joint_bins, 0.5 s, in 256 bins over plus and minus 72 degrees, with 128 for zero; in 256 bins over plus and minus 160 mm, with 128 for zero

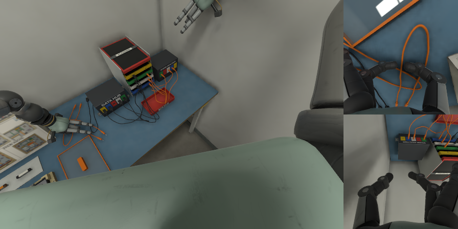R joints 120 28 -125 60 -53 34 5, 772 -233 358, 38 29 -88, -62 78 -1, 33, tips 0 -26 145, 23 102 129, 0 25 147, -23 98 133. L joints 93 69 -124 90 -57 4 18, 463 484 1, 0 -6 -100, 6 100 -6, 12, tips 0 16 129, 23 -103 129, 0 -14 131, -23 -102 129. Torso joints 792. Base. Camera 120 -11 660, 47 -9 -88, -19 -98 0

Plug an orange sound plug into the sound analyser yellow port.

128 128 128 128 128 128 128 68 128 128 128 128 128 128 128 128 128 128 128 128 128 128 128 128 128 128 128 0 128 123 128 128 128 128 128 134 128 128 128 128 128 128 128 128
